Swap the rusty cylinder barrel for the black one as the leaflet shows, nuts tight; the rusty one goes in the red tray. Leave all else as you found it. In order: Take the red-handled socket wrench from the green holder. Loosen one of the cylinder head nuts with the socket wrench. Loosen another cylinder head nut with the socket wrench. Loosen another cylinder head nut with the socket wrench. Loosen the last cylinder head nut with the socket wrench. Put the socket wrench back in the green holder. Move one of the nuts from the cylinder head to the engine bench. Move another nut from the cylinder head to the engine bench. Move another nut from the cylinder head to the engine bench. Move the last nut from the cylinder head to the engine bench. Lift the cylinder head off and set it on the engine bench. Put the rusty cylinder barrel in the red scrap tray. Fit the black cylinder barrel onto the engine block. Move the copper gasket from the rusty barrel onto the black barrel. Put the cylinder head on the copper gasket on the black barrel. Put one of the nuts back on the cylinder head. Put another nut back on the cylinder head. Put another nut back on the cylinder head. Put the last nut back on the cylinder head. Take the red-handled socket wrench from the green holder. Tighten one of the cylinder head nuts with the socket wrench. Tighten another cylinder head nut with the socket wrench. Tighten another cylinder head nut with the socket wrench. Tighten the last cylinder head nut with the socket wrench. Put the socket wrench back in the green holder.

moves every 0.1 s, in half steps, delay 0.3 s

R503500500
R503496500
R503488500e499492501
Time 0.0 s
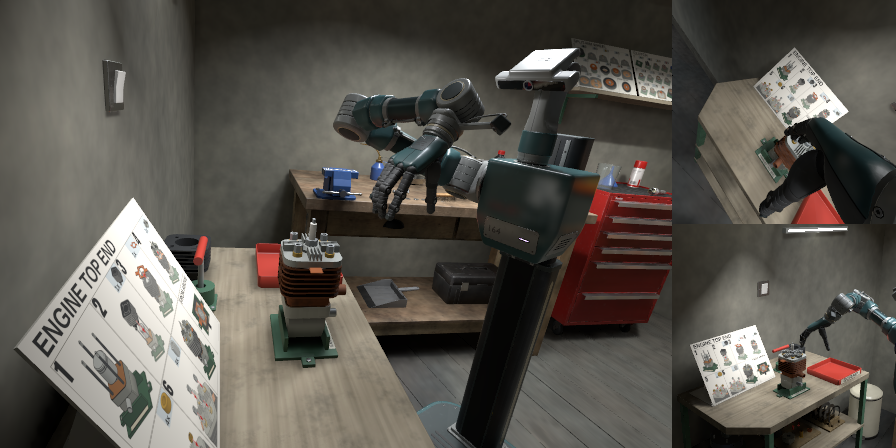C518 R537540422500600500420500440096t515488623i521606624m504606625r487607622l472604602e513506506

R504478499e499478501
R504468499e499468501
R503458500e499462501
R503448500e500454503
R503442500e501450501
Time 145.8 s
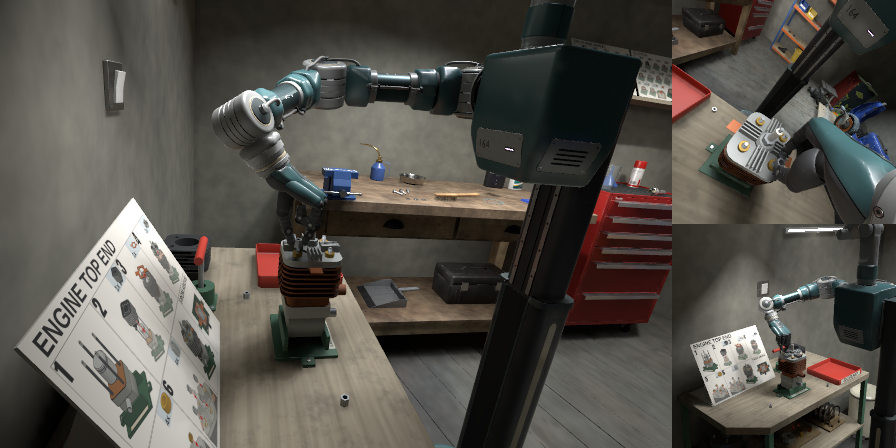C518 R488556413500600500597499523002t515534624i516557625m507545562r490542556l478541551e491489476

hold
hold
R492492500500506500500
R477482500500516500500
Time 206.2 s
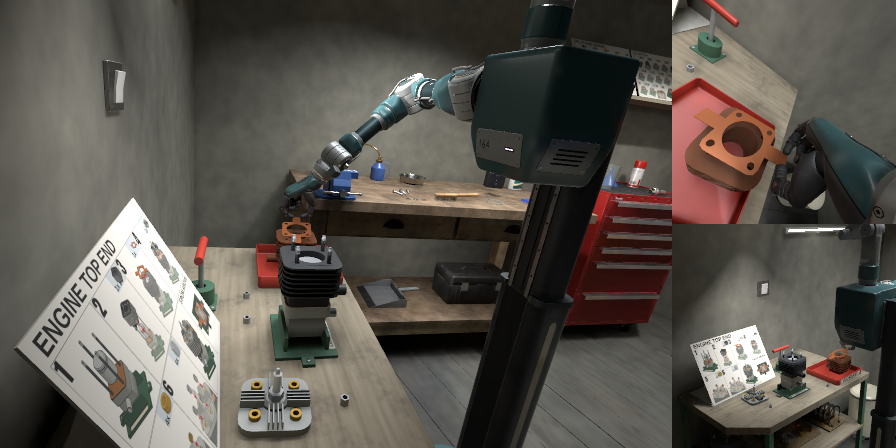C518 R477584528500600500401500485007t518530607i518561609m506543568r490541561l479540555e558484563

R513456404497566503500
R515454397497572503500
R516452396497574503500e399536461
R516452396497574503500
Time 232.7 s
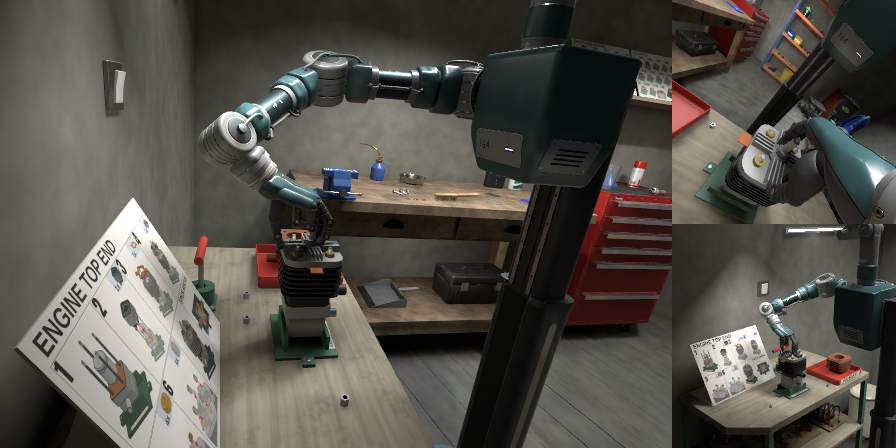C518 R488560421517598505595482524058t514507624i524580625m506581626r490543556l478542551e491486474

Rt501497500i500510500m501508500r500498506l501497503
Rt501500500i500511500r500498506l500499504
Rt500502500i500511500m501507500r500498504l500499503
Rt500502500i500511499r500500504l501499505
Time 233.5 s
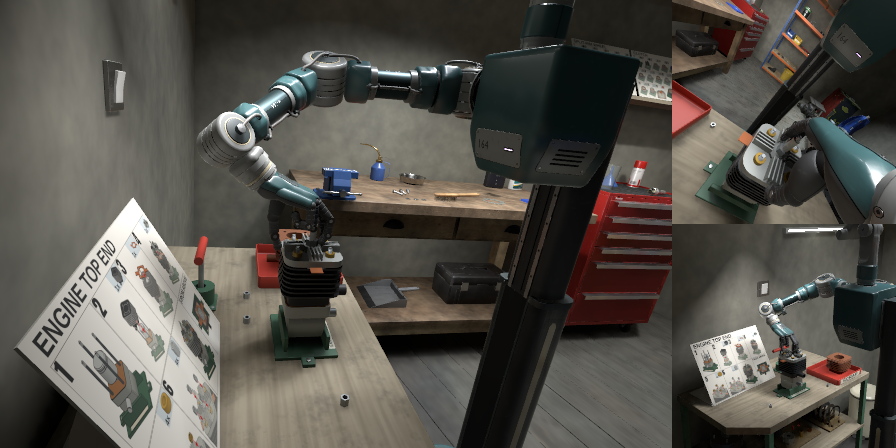C518 R488560421518598505595482524069t515505624i524593625m507585625r490540562l478539556e491486474

Ri500498500m500501500
Rm500497500
R501492499m500495500
R503480497
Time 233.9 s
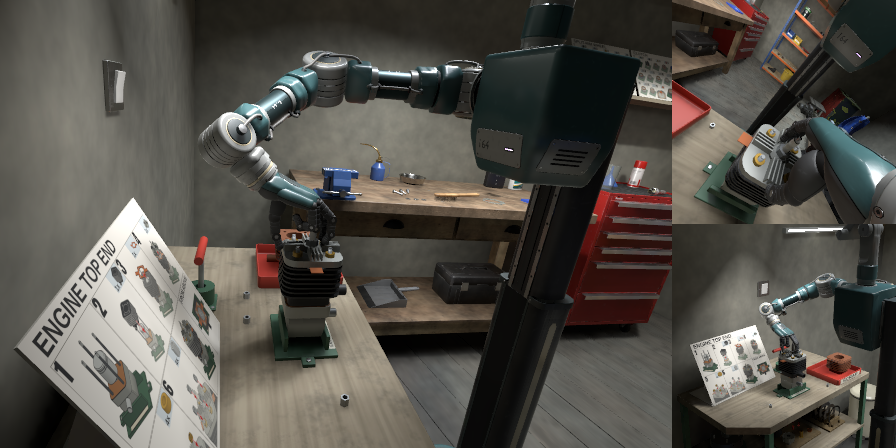C518 R489560421518598505595482524069t515506624i524588625m507593625r490540566l478539560e491486474

R503458497
R503440497499502501500
R503442497
R503458500
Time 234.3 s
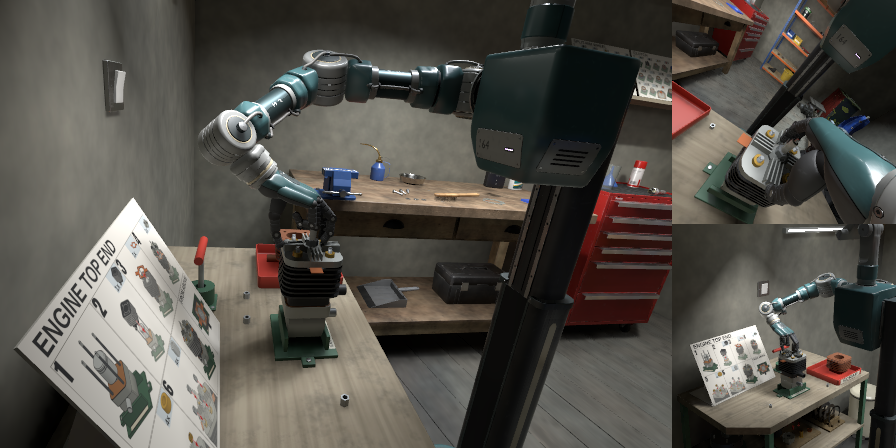C518 R488558421518598505595482524067t515506624i524588625m507588625r490540566l478539560e491485475

R503476500
hold
R503498497
hold
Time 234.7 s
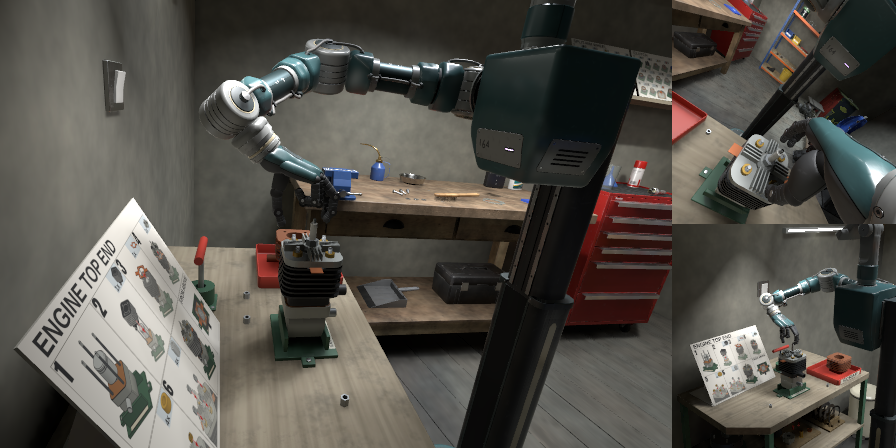C518 R489548421517598504596483523067t515506624i524588625m507588625r490540566l478539560e491479477

hold
Rt500499500i500501500m499498500
Rt500495501i498507501m498482494
Rt500488500i494513500m498464477
Rt500485499i494514499m500462460
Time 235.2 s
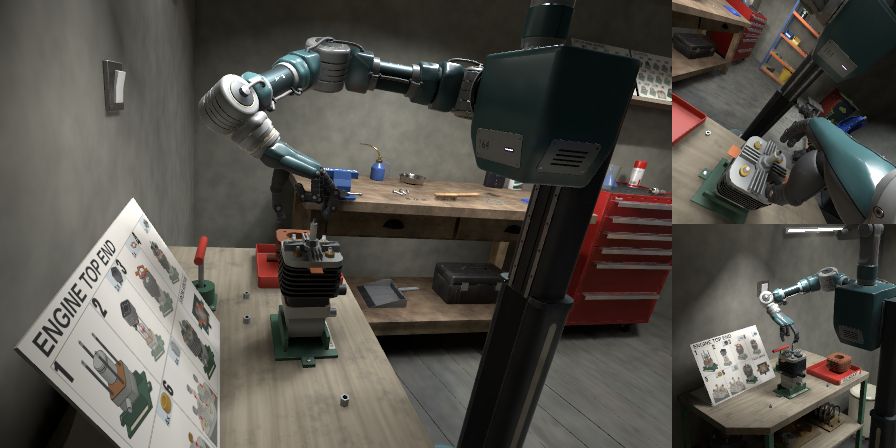C518 R488547421517598504596482523066t515506624i524588625m507587625r490540566l478539560e491479477

Rt500487498i494510498m502476459
Rm501491477
hold
Rm500500495
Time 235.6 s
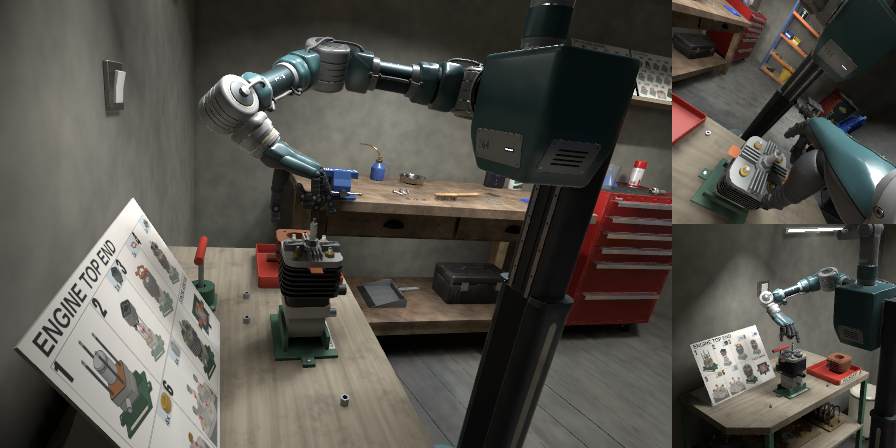C518 R488547421517598504596482523069t515490624i517604624m506545586r490540566l478539560e491479477

Rt500501500i500499500
R498496504501506501500t500506502i499494502e501490504
R493490513501516501500t500512501i500489501
R480478528500536503500t500515501i500485501
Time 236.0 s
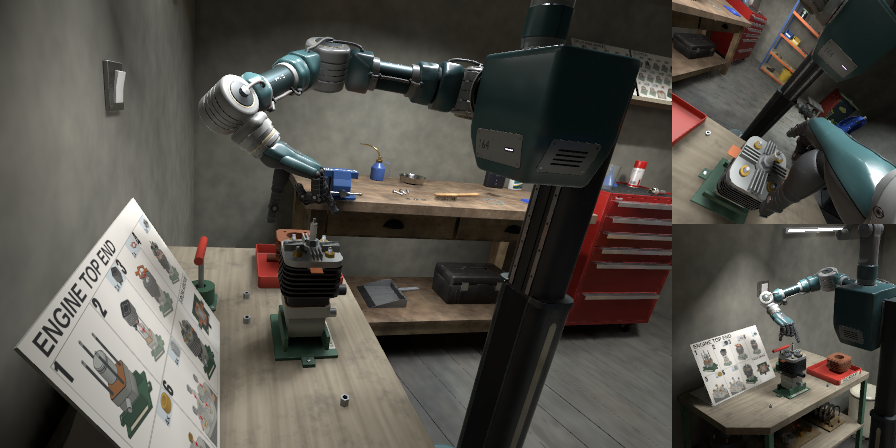C518 R488547421517598504596482523072t515488623i515605624m506544576r490540566l478539560e491479477

R467470543498556507500i500488500
R455470557500574508500t500510500i500490500
R451480564501584510500t500512500i500488500
R451512564504584510500t500512500i500489500
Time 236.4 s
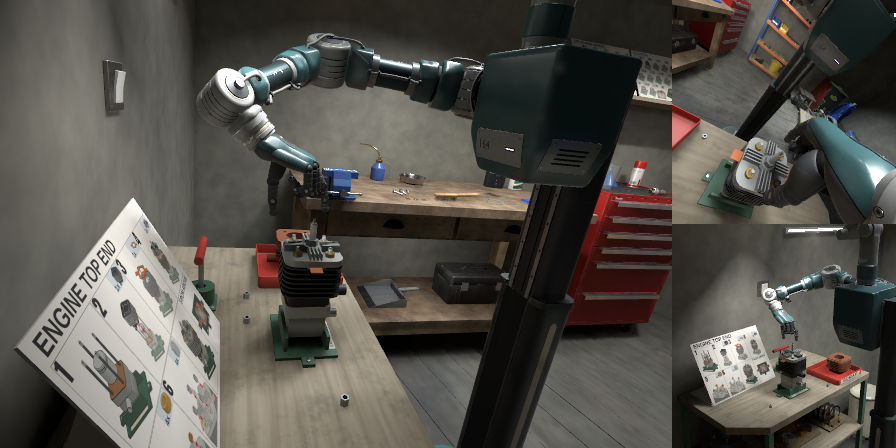C518 R485544424516599502599484506051t515502625i515591626m506544574r490540566l478539560e491477482

R455546557503578509500t500510500i500489500
R462576544503564506500t500509500i500488500
R471592533503548506500t500509500i500494500
R478600526504538504500t500509500i500494500e507536519
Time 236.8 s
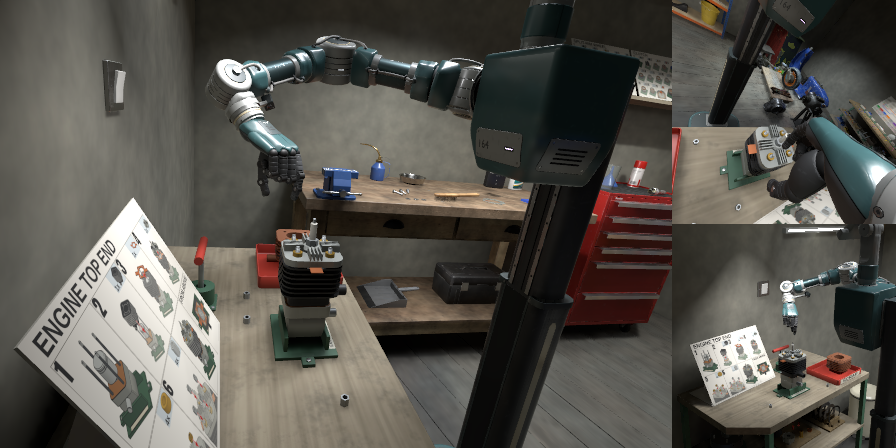C518 R474543437508600496586491450031t515515625i515578626m506544574r490540566l478539560e495473505

R481602524504534504500t501505499i501492499r500500499e504540513
R481600524504534504500t500500499i500498500r501500500
R483600525503534503500t500503499i500496499r501500500
R483602525503534503500t501513497i501489496m500500498r500500498l500501498
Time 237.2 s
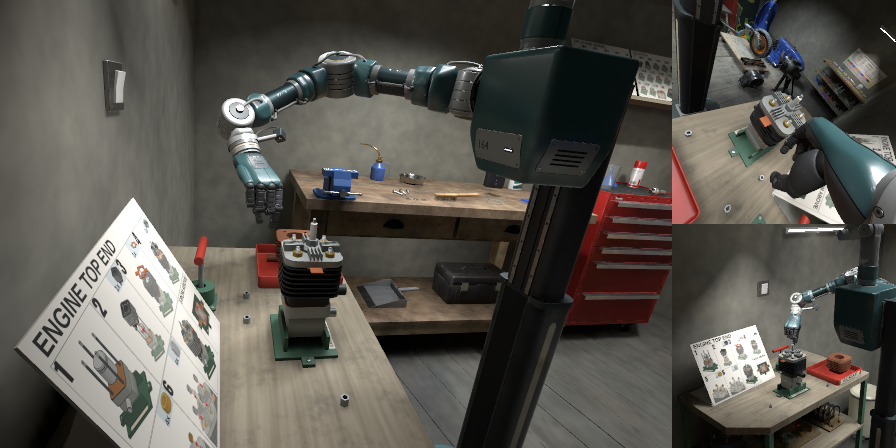C518 R466565445504600496562495421014t515526625i516567626m506544574r490540566l478539560e498483515

R481602524504532504500t500501501i499501500m500500501r499500500l501500500
R481598521504532504500i499505501m500500501
R483594519503532503500l500500501
R487574518503526503500t500498500
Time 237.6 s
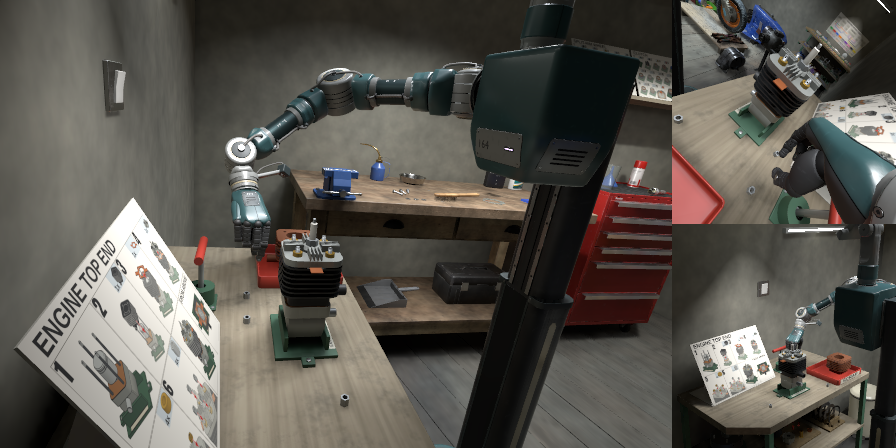C518 R462584450502600498543497410004t516533623i516559623m506544573r490540565l478539559e499491516

R493550513503516503500
R496524504500508503500
R500510500
hold
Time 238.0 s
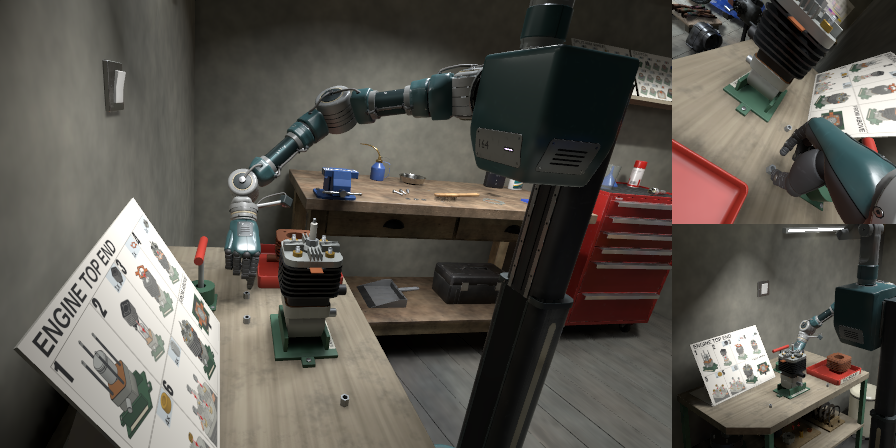C518 R459602454500600500524500403012t515527624i515566625m506544574r490540566l478539560e500502515

hold
R502506496500502500500
R500516494
R500522494
R500522497
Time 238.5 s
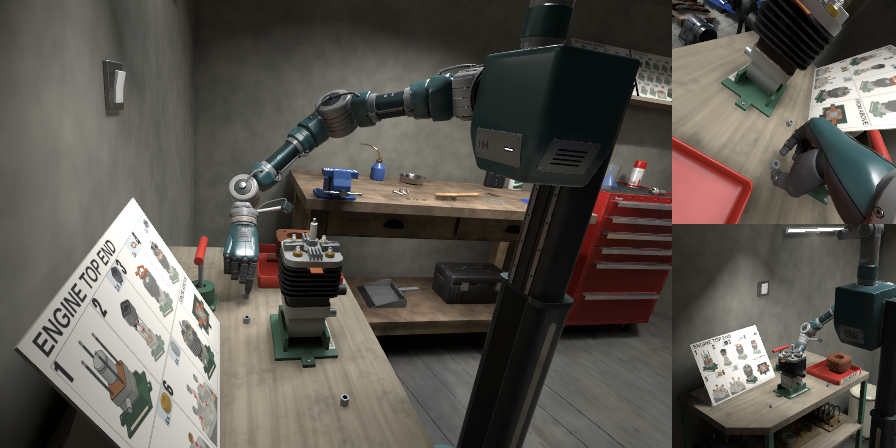C518 R458604455500600500522500402012t515527624i515566625m506544574r490540566l478539560e501505514

R501514499
hold
hold
hold
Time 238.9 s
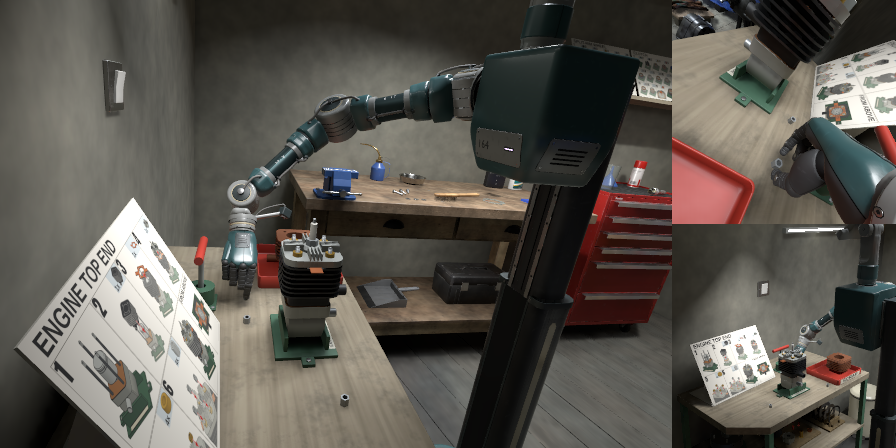C518 R457609454500600500521500402012t515527624i515566625m506544574r490540566l478539560e501509512

hold
hold
R501498499
hold
R501498499
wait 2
Rt500503500i500498500
Rt500505500i500496500
hold
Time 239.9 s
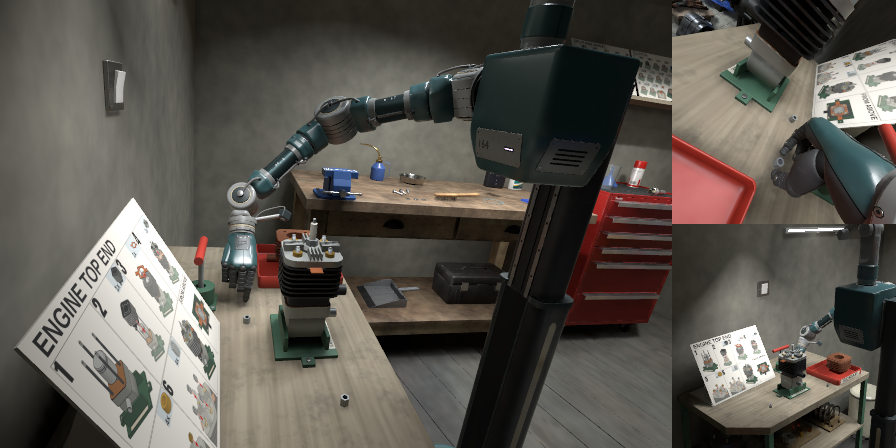C518 R457609454500600500521500402012t515527624i515566625m506544574r490540566l478539560e501509512

Rt500504500i500496500
Rt500504500i501496500
Ri501496500
Rt500504500i501496500
Rt500502499i500498499
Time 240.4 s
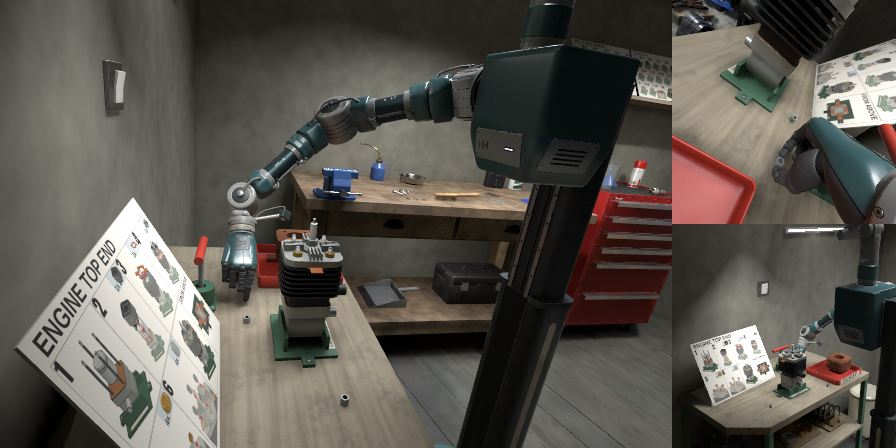C518 R457609454500600500521500402005t515533624i515562625m506544574r490540566l478539560e501509512

Rt501507497i501493497m500500498r500500498l501500498
Rt501512495i501488495m500500497r500500497
Rt501513496i502487496m500500497l501500497
Ri502488496m500500497r500500497
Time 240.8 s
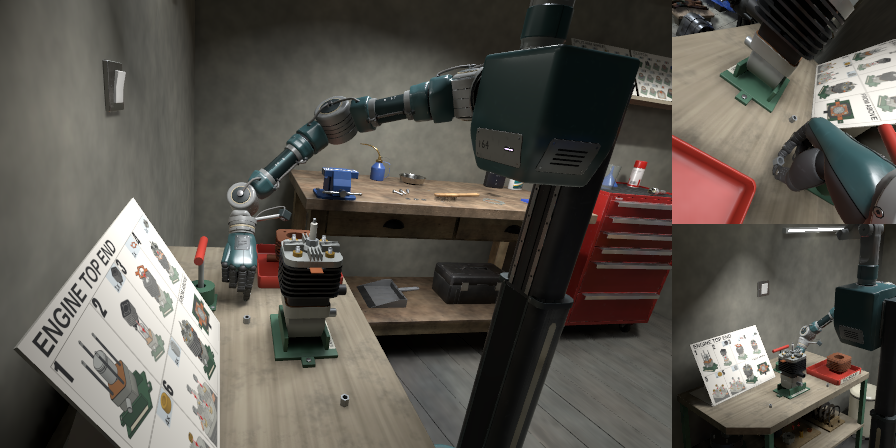C518 R457609454500600500521500402002t515534624i516560625m506544574r490540566l478539560e501509512

Rm500500497r500500497l501500498
Rm500500497l501500498
Rm500500497r500500497l500500498
R503496500
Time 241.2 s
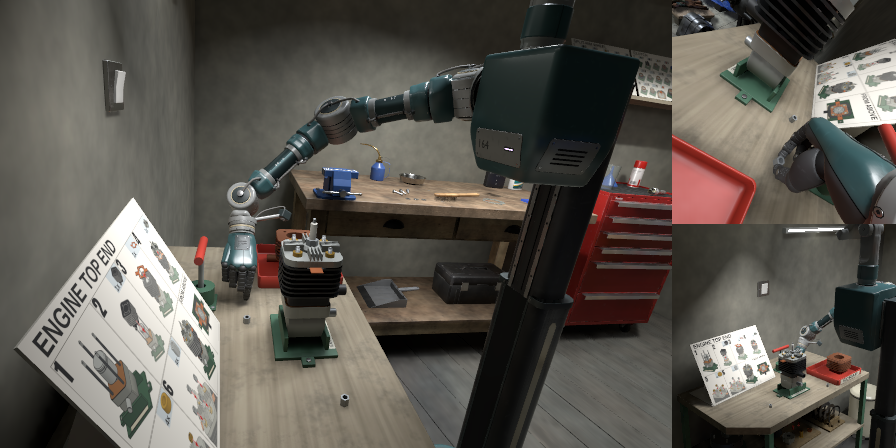C518 R457609454500600500521500402001t515536624i516558625m506544570r490540562l479539556e501509512

R503484500m500500497r500501497l500500498
R503470497501496501500
R506460494500478500500m500500497r500501498l500501498
R510454490501454499500
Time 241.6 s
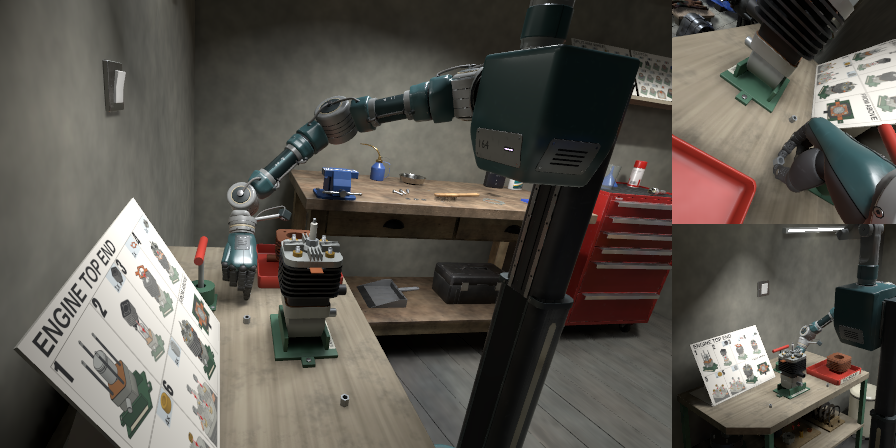C518 R457609454500600500521500402001t515536624i516558625m506544567r490540559l479539554e501509512

R513450485501430499500t502512496m500501498r500501499
R514446483501414499500e473480437
R517444483500408500500r500501499l500501499e470480431
R516442482500406500500e475478430
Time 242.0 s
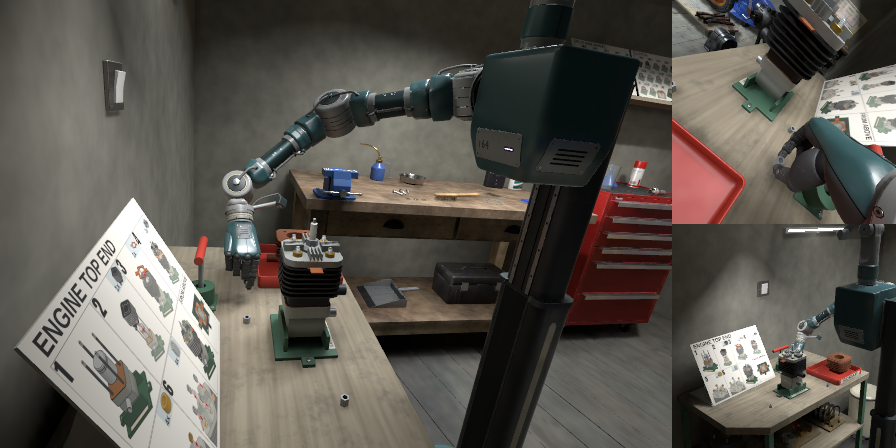C518 R459599453500600500549500413001t515536624i516558625m506545564r490541557l478540552e498503509

R517444483501406499500e479476429
R517446483501404499500m500500499r499501499
R519446482501404499500
R520446483501404499500
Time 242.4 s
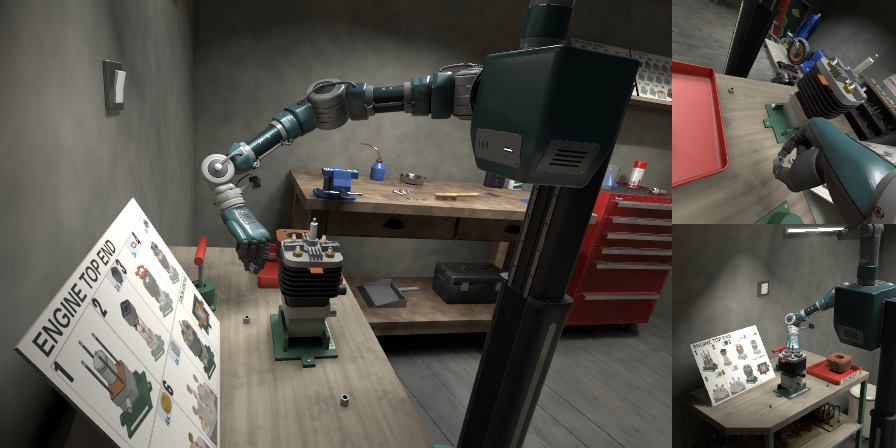C518 R461589450499600500589500454001t516536624i516558625m506545563r490542556l478541551e494499500

R517444483501406499500
R517444483501406499500
R517444483501406499500
R519446482501406499500e501442472
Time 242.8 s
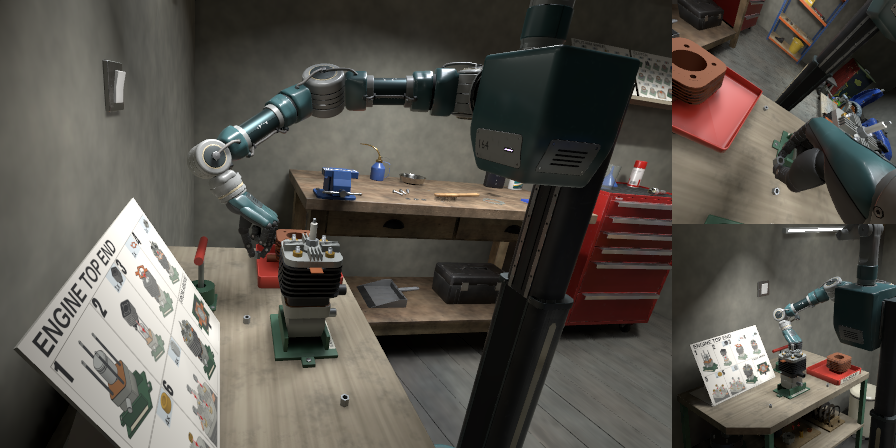C518 R465578447500600499598500520001t516536624i516558625m506545562r490543556l478541551e491492488

R519450482501406499500e502440473
R517454483501406501500
R517458483500408500500
R517464483501408499500
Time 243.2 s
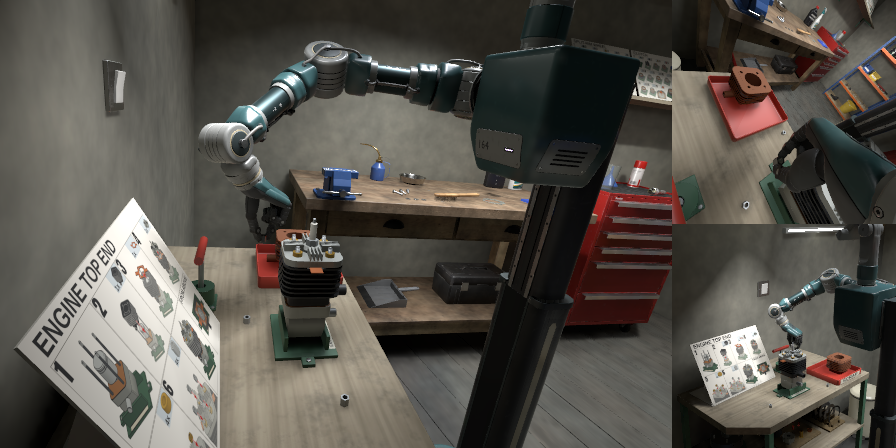C518 R468566443500600500556500583001t516536624i516558625m506545562r489543556l478541551e491478481

R517472483501408499500
R519478482500406500500
R520484483500406500500
R520488483501408499500e505484534
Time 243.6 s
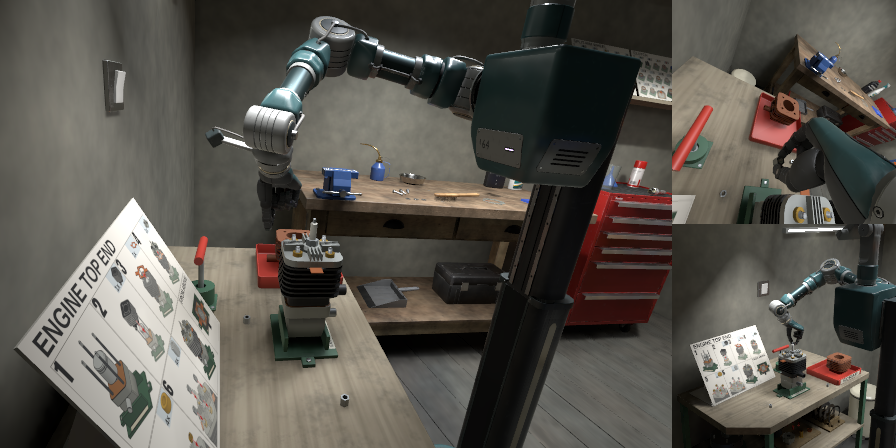C518 R471559440500600500492500600001t516536624i516558625m506545562r489543556l478541551e492467480

R517492483501408499500
R516494482499408499500
R517494483499406499500e509500564
R520494483499406499500e510520582
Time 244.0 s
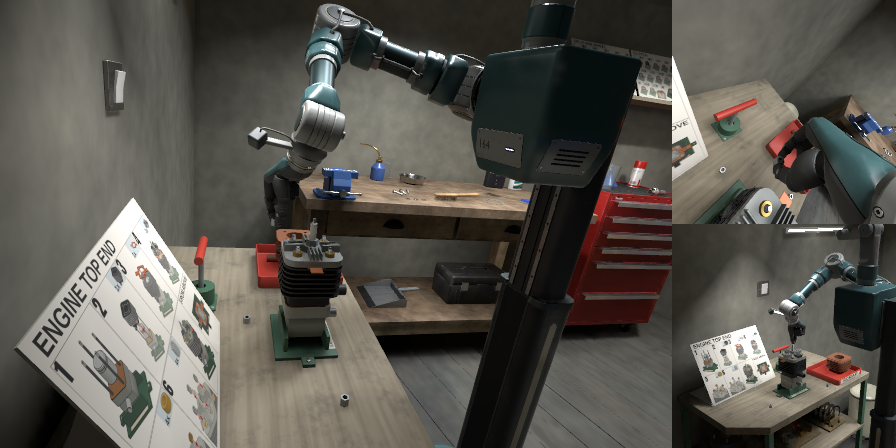C518 R475556437500600501431500573001t516536624i516558625m506545562r489543556l478541551e494462486

R517494483499406501500e514522589
R517494483499406501500e519522590
R519494482499406499500e525522590
R519494482499406499500e529528585
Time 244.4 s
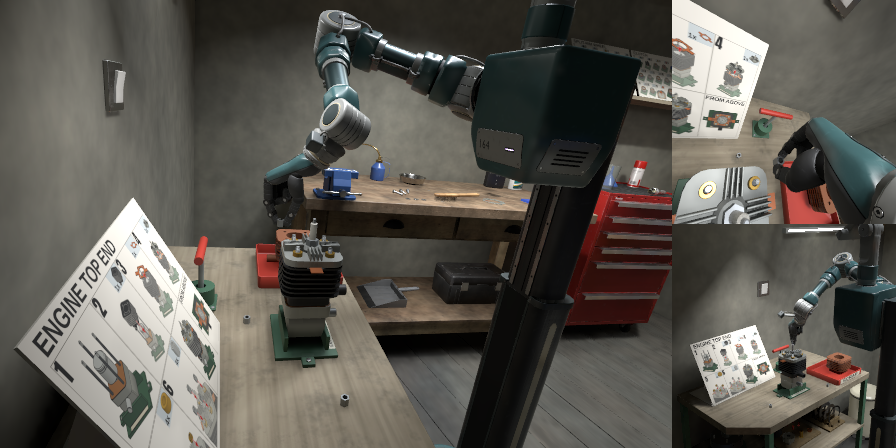C518 R477555434501600501402500522001t516536624i516558625m506545562r489543556l478541551e495463496

R517494481499406499500e531534581
R516494482497408500500e531530573
R516494485499410499500e524508549
R514496486499416499500e512476513
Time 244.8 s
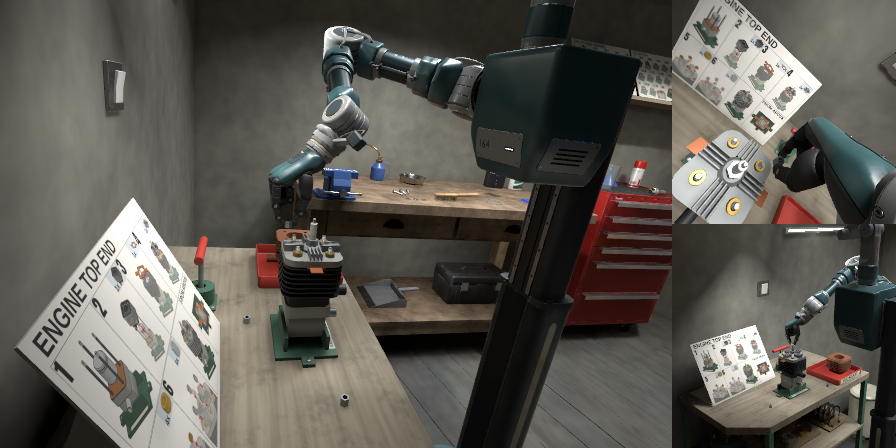C518 R481554431500600501410500456001t516536624i516558625m506545562r489543556l478541551e499467514

R509504486497440500500e502468490
R503514492497466500500e497482489
R503514497499486499500
hold
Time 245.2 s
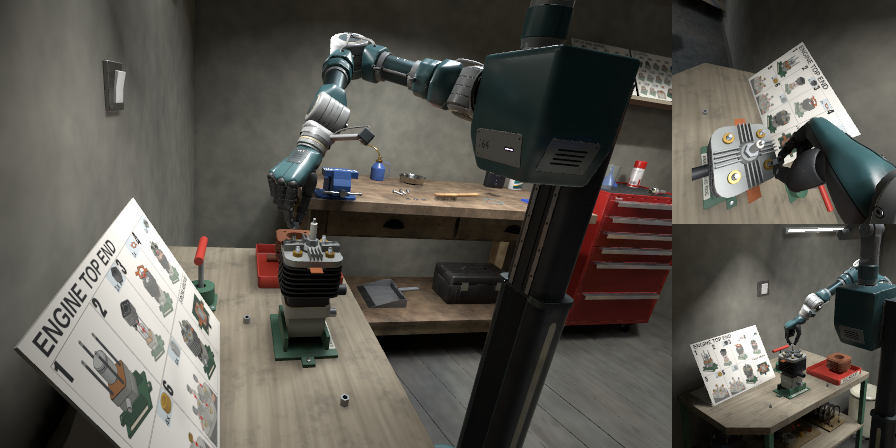C518 R484553428500600501453501412001t516536624i516558625m506545562r489543556l478541551e504468522

R503500500500500500500
R503500497
R503500497
R501500499
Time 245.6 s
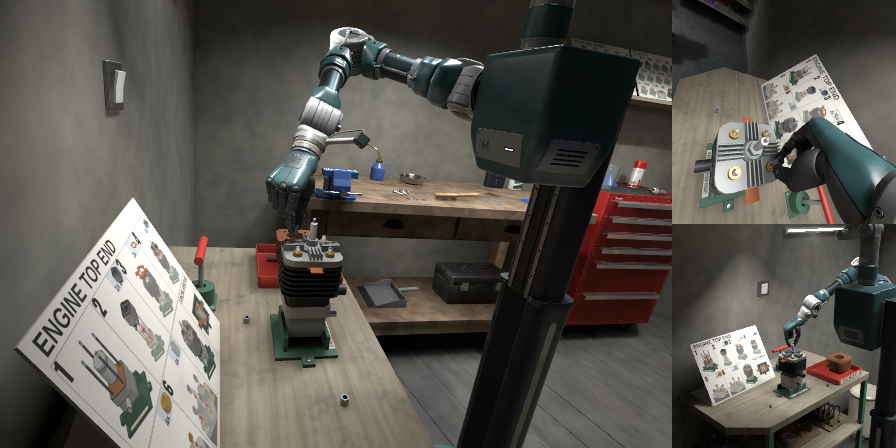C518 R484555428500600500462500407001t516536624i516558625m506545562r489543556l478541551e503466521

R500502503
R500504503
hold
R504504499
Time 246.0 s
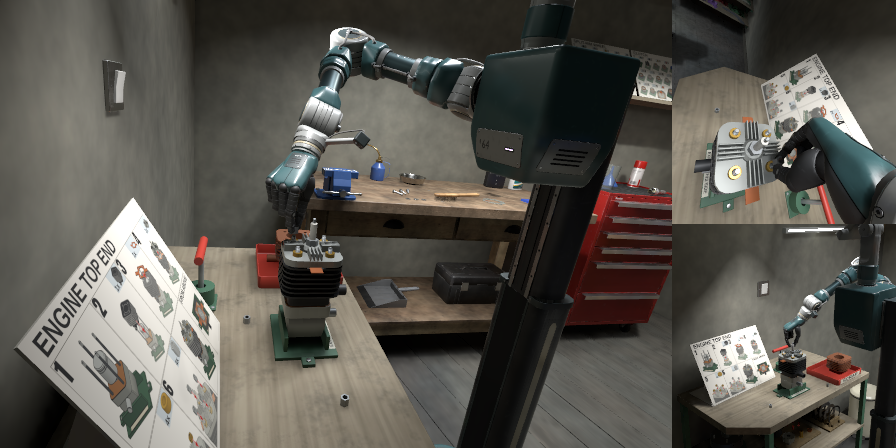C518 R483555427500600500462500407001t516536624i516558625m506545562r489543556l478541551e503466521

R503504497
R503504497
R503504497
R504506499
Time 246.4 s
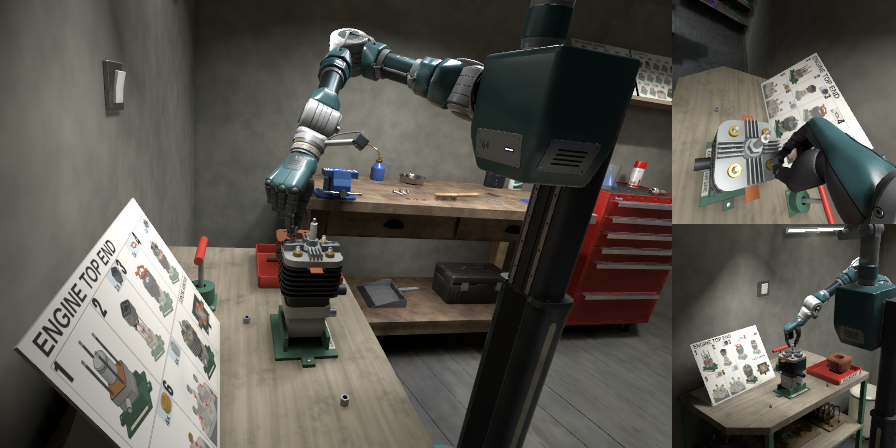C518 R483556428500600500462500407001t516536624i516558625m506545562r489543556l478541551e503466521

R504508499
hold
hold
hold
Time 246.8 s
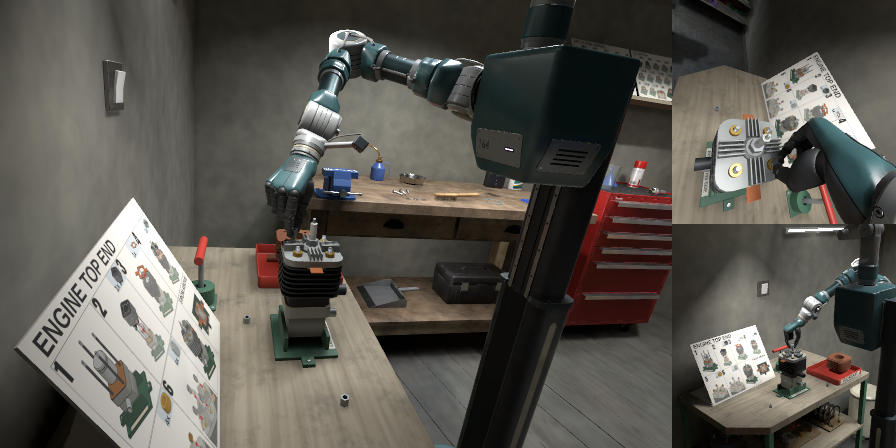C518 R483558428500600500462500407001t516536624i516558625m506545562r489543556l478541551e503468521

hold
hold
R503500497
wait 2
R506500497500520500500
R506500497500544500500
R506502497500568500500
R504500499501584501500e486550483
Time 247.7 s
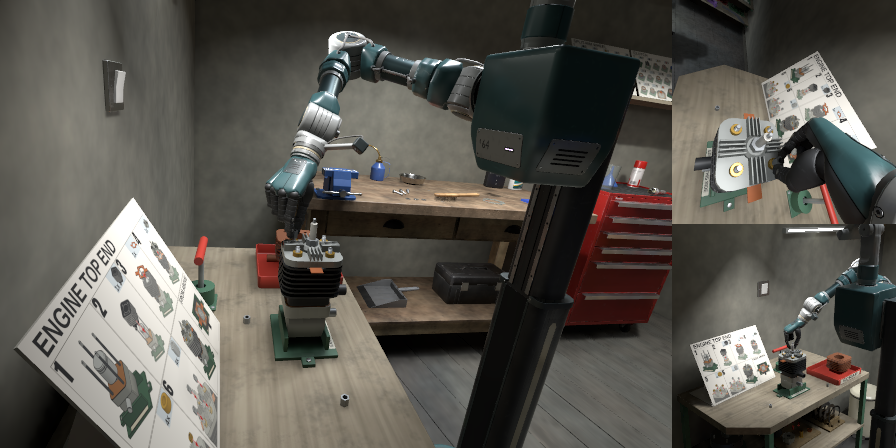C518 R483558428500600500461500408001t516535624i516558625m506545562r489543556l478541551e503468521

R506500497501592501500
R504500496501590501500
R504500496501578501500
R503500497501560501500t504513496i501489496
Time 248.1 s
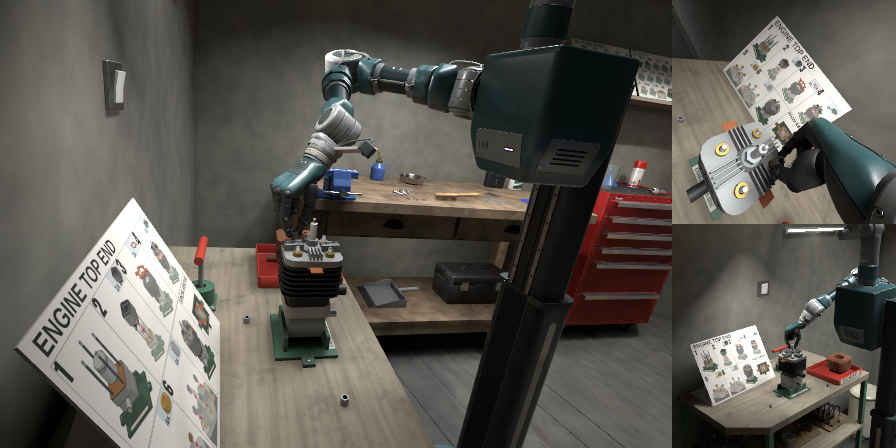C518 R484558428500600500416500445001t514535624i516558625m506545562r489543556l478541551e500480519

R503500497501536501500
hold
hold
hold
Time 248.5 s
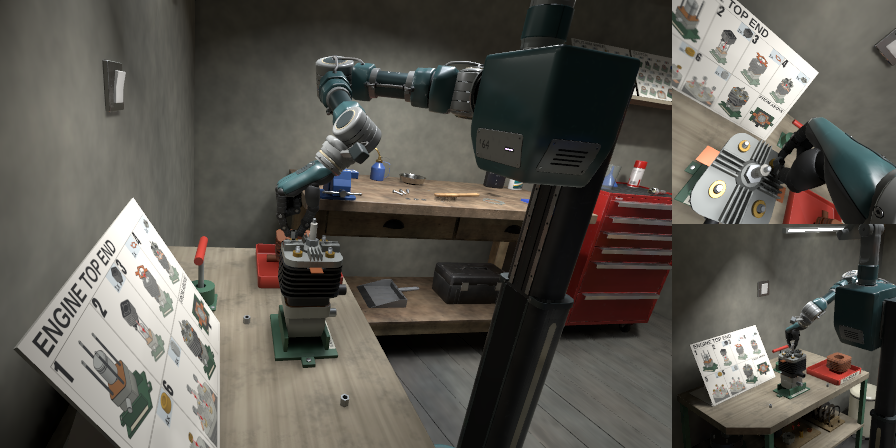C518 R484558428500600500401500484001t514535624i516558625m506545562r489543556l478541551e497484511

Rt502507498i501494498
Rt499500500i500499500
Rt500499500i500501500
Rt500499500i500502500
Rt501498500i500502500
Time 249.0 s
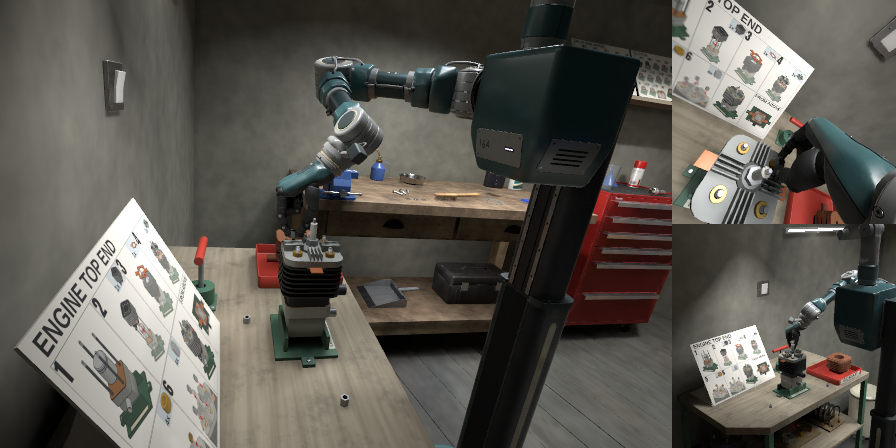C518 R484558428500600500401500487004t513533624i516559625m506545562r489543556l478541551e496484509

Rt501498500i500503500
Rt501497500
Rt500497500i499502500m500499503r500499502l500499502
Rt500497500i499502500m500499504r500499503l500499503
Rr500499503
Rt501498500i500501500m500500502
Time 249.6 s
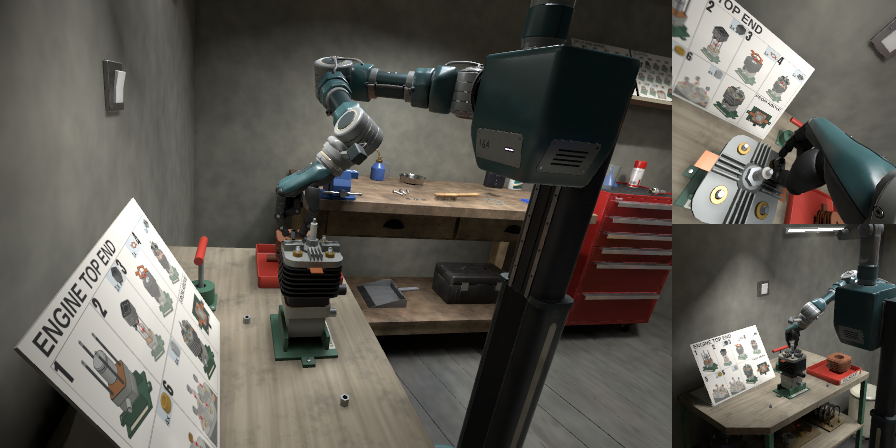C518 R484558428500600500401500487008t514531624i516563625m506545563r490542556l478541551e496484509

Rm500500502r500500502l501500502
Rt501497501m500500502
Rm500500502r500500502
Rt500497501m500500502r500500502l500500501
R504492499t500496501i500501500m500500502r500499503l500500502
R504480499500502500500t500495501m500501503r500499503
R503472506500516500500m500500502r500499503
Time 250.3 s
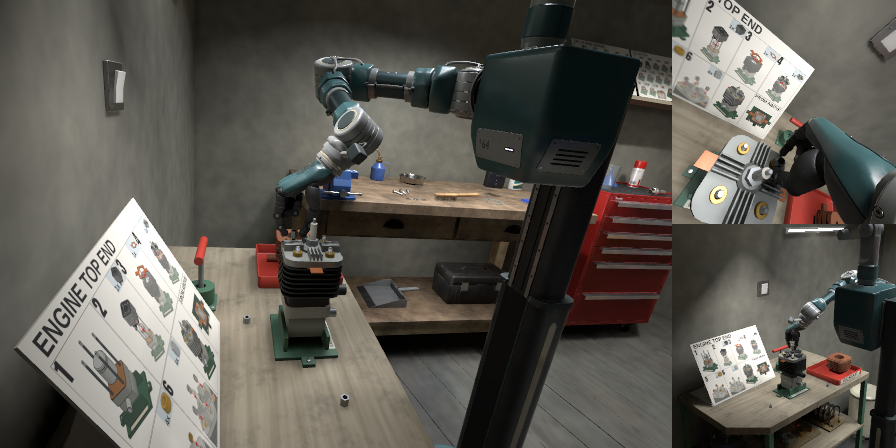C518 R484558428500600500401500487009t515530624i515565625m506544568r490541561l478540555e496484509

R501474516500542500500t500500499m500500502l501500501e495488486
R501480527500568500500m500500502r500500502
R501484533501584501500m500500502l500500501
R501486538501592501500t500501500m500500502l500499501
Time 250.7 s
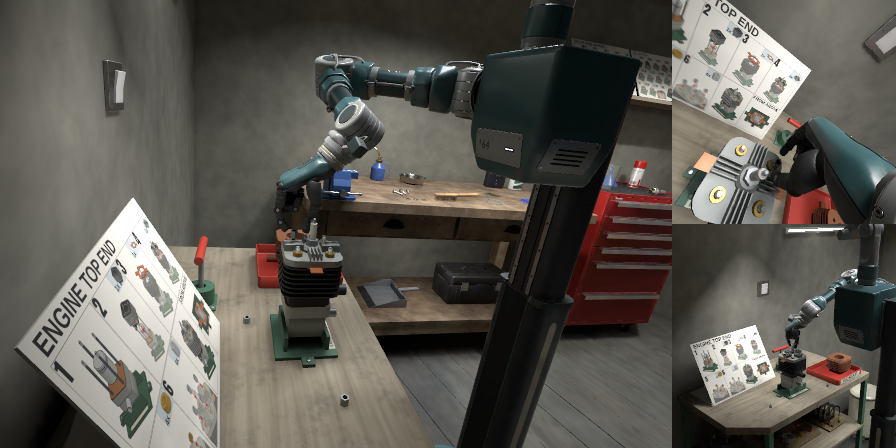C518 R484554429500600500400500495015t515525625i515566625m507544571r490540564l478540557e496482508

R502486540503596500500
R503490541501598499500m500500502
R506494541503596500500l501500501
R509506541501596501500
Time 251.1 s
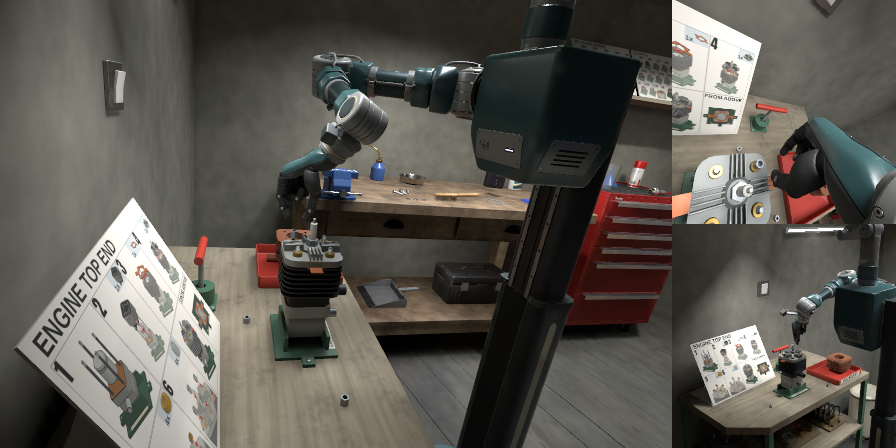C518 R484551435500600500410500544013t515527624i515566625m507544573r490540566l478540558e494484503

R515520538501596501500
R523538539501596501500
R532558539500594500500
R539578538500592500500e499462501
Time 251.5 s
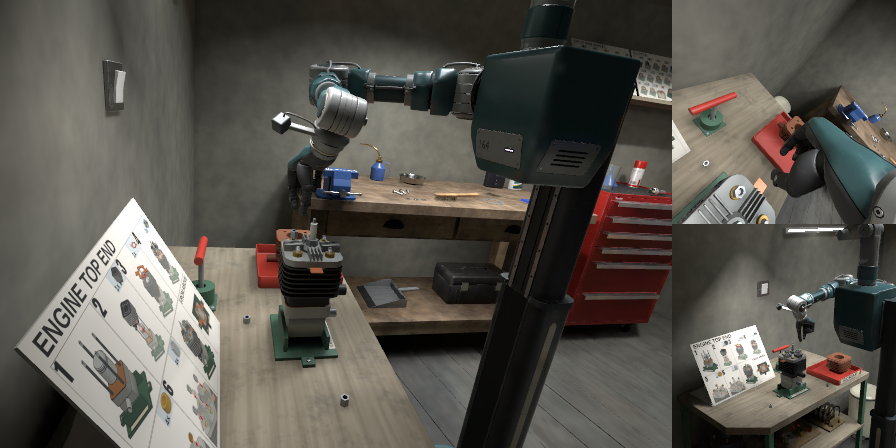C518 R484550444500600500459500591012t515527624i515566625m507544574r490540566l479539559e493488500

R543590533500586500500e496450498
R542592532501584501500e504500513
R547600532501580499500
R546596533500578500500
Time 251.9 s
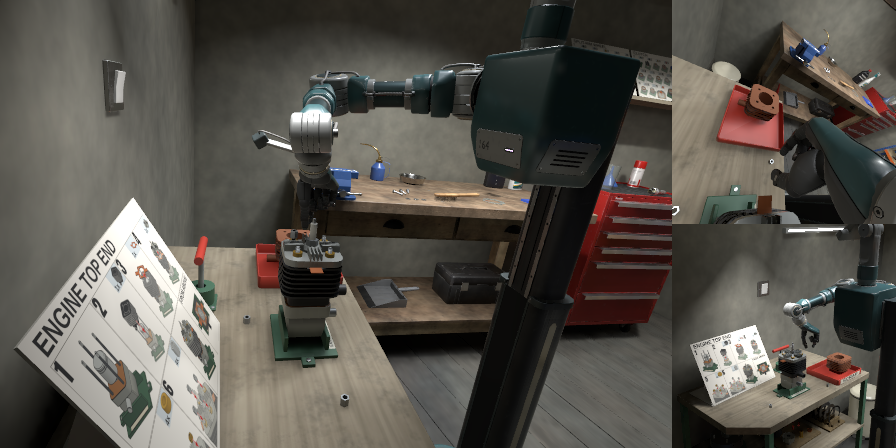C518 R490563452501600500525500597012t515527624i515566625m507544575r490540566l479540559e494490502

R547598532499578501500
R546594531499576501500
R542588529500572500500
R535570522500558500500
